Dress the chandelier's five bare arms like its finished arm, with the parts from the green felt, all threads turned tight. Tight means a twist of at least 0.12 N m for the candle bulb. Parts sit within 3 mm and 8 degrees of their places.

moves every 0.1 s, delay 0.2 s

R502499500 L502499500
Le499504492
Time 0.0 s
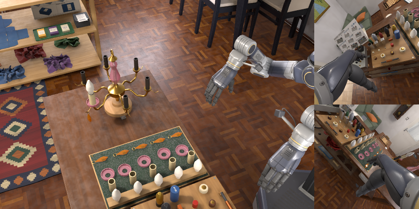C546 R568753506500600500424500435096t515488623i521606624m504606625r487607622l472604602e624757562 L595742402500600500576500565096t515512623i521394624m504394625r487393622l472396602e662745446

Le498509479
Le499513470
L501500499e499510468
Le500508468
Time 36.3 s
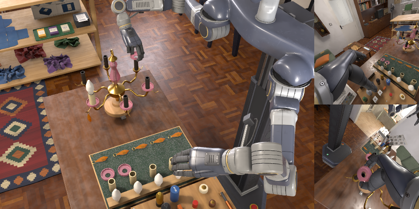C546 R472748572500600500555500416050t515514624i524579625m506579625r490542556l478541551e527700613 L526698383487591540599516495096t515512623i521394624m504394625r487393622l472396602e592720383

hold
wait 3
R502499499
hold
hold
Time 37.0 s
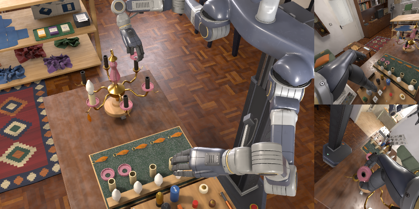C546 R472749572500600500555500416050t515514624i524579625m506579625r490542556l478541551e526700613 L526698383487591540599516495096t515512623i521394624m504394625r487393622l472396602e592720383

hold
R500502499499500500500
R499504498499500499500t500515498i500492499
R500505499
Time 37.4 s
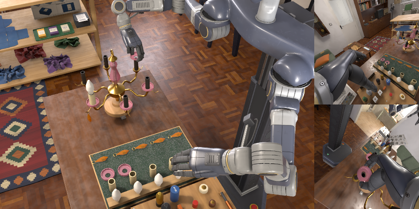C546 R472749571500600500555500416050t515514624i524579625m506579625r490542556l478541551e527700613 L526698383487591540599516495096t515512623i521394624m504394625r487393622l472396602e592720383

R501504500
R501503500
R501503500
hold
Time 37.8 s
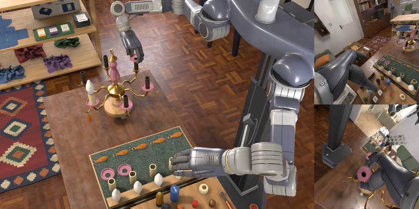C546 R472751571501600499555499416050t514514624i524579625m506579625r490542556l478541551e526702612 L526698383487591540599516495096t515512623i521394624m504394625r487393622l472396602e592720383

hold
hold
R501503501
R501508501
R501515500
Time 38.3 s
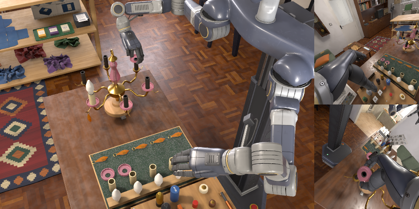C546 R472752571501600499555499416050t514514624i524579625m506579625r490542556l478541551e526702612 L526698383487591540599516495096t515512623i521394624m504394625r487393622l472396602e592720383

R502521499e499508498
R502523500e500508498
R501522500t501511499i499494500m500494499e501509498
R501516500t500504500i500498500m500498500
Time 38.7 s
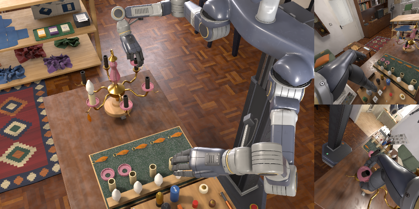C546 R472758571501600499555499416050t514514624i524579625m506579625r490542556l478541551e526705611 L526698383487591540599516495096t515512623i521394624m504394625r487393622l472396602e592720383

R501510500t500499500i500501500m500501500
R501504500t500498500i500502500m500502500
Rt500497500i500503500m500503500
Rt500496500i500504500m500504500
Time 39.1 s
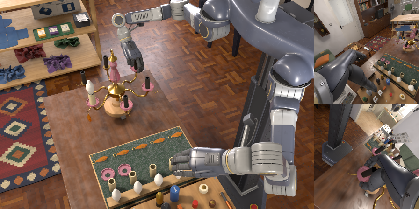C546 R472766571501600499555499416052t514513624i524579625m506580626r490542556l478541551e526709611 L526698383487591540599516495096t515512623i521394624m504394625r487393622l472396602e592720383

Rt500494500i500507500m500506500r500500503l500500503
Rm500505500r500499504l500499503
Ri499503500r500500505l501498506
Rr500499505l500498504
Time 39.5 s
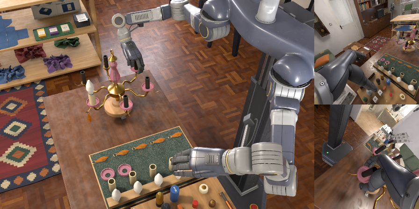C546 R472766571501600499555499416061t514508624i524585625m506585625r490542557l478541552e526709611 L526698383487591540599516495096t515512623i521394624m504394625r487393622l472396602e592720383

R501494500t501500500r500500503l500500503
R501486500r500500502l500500502
R501474500r500500502
R501466500t500499500i500502500m500502500e499483503
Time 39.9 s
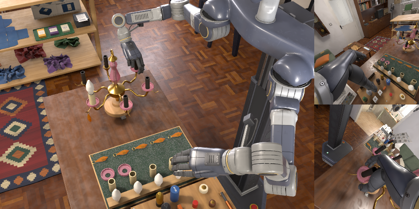C546 R472765571501600499555499416067t515506624i524588625m506588625r490541563l478539557e526709611 L526698383487591540599516495096t515512623i521394624m504394625r487393622l472396602e592720383

R502466500r500499501l501500501e499482503
R502470498r500499501e498484502
R503479489t500499500l500500501
R505488477500501500500
